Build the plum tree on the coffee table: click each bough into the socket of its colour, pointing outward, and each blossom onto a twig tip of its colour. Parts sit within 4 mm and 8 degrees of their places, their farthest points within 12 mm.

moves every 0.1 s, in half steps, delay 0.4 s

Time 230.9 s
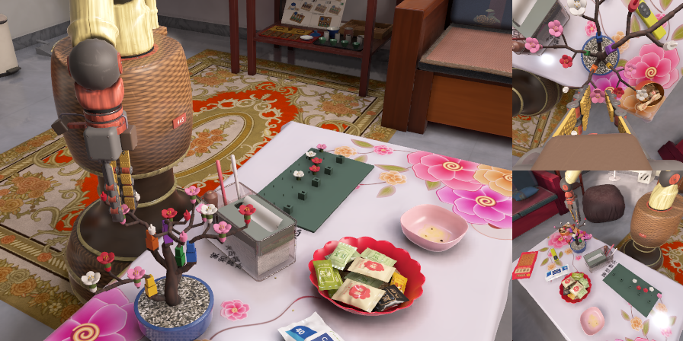C530 R432635463500600500494500400029e419502542

R499496501500502500510
R499496501500500500509
hold
hold
R500494503
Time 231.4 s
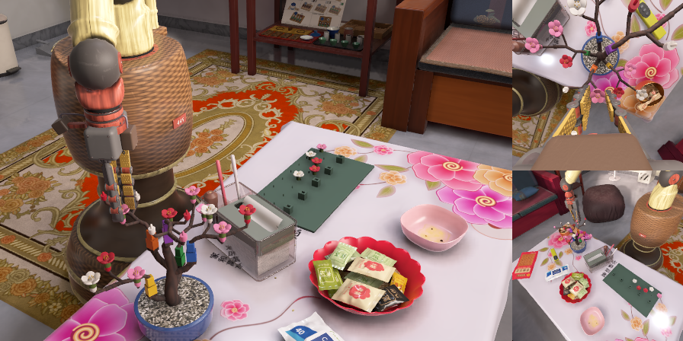C530 R433635463500600500494500400031e419501543

R500480503
R504470510
R516468524
R532476545500498500500
R546488567500494500500
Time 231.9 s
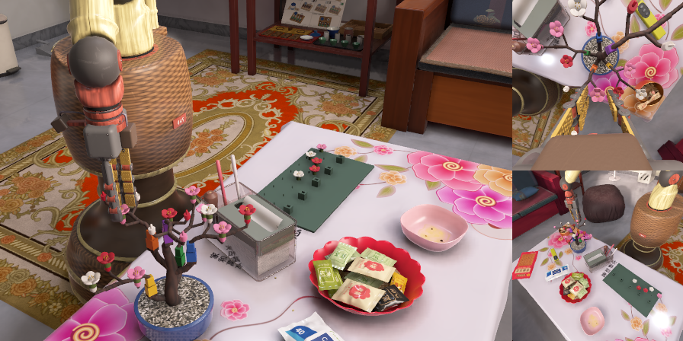C530 R433634463500600500494500400039e419501543

R556498583500494500500
R562504588500494500500
R562510588501494499500
R561516590501494499500
R559518588501494499500
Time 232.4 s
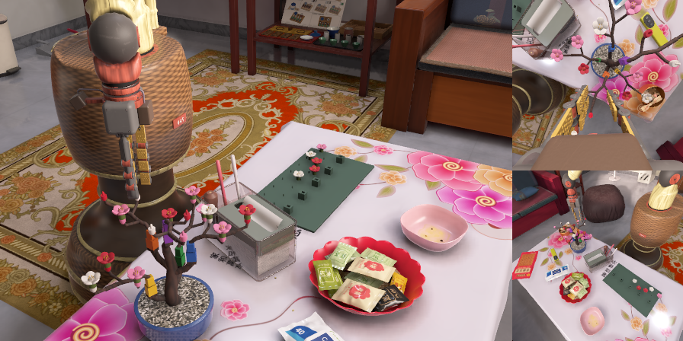C530 R441627474500600500496499400039e422494551

R562518588501494499500
R562518588501496499500
R559522588501496499500
R561524587501494499500
R561524587500494500500
